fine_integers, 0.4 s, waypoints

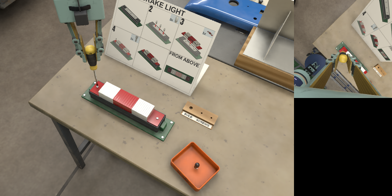R 721 -66 243, 1 1 -100, 65 -76 0, 31. Camera 286 -509 890, 49 26 -83, 51 -86 3
72065,-6638,24261,-29440,-10785,-124,3061

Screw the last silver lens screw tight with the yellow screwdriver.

72151,-6636,24401,-24561,-19465,-111,2264
